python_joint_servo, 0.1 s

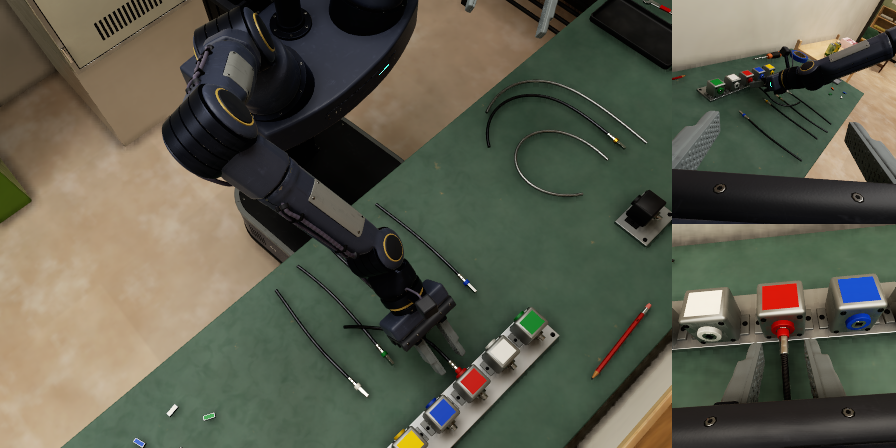R joints 30 47 18 97 28 -22 120, 648 -329 893, 77 -7 -63, -9 -100 0, 35. L joints 2 2 -8 128 73 58 67, 399 93 1149, 39 -89 -25, -85 -45 26, 110. Torso joints 538. Camera 696 -573 1859, -33 28 -90, 74 68 -5
right.servo_j([0.515, 0.827, 0.318, 1.692, 0.490, -0.384, 2.094])
right.gripper.move(0.035)
left.servo_j([0.034, 0.036, -0.147, 2.226, 1.275, 1.010, 1.163])
left.gripper.move(0.110)
torso.move(0.538)

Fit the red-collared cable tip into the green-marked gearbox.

right.servo_j([0.510, 0.852, 0.315, 1.662, 0.489, -0.381, 2.090])
left.servo_j([0.034, 0.036, -0.148, 2.226, 1.274, 1.011, 1.163])
